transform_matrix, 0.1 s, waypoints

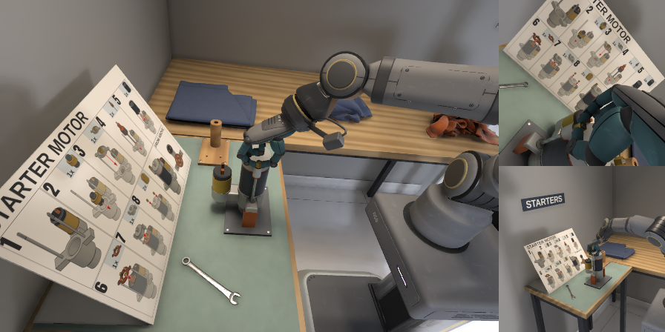R 517 -4 181, 0 1 -100, 100 -8 -1, 1, tips 15 29 90, 16 47 92, 5 38 53. Base. Camera 577 357 516, -9 -73 -68, -99 1 12
matrix: 0.084 0.996 -0.005 0.517 0.996 -0.084 0.006 -0.004 0.006 -0.005 -1.000 0.181; gripper: 0.001; thumb: 0.015 0.029 0.090; index: 0.016 0.047 0.092; middle: 0.005 0.038 0.053
base: 0.000 0.000 0.000

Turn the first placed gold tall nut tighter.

matrix: 0.255 0.967 -0.004 0.517 0.967 -0.255 0.005 -0.004 0.004 -0.005 -1.000 0.181; gripper: 0.000; thumb: 0.017 0.045 0.081; index: 0.019 0.031 0.080; middle: 0.005 0.038 0.052
base: 0.000 0.000 -0.001
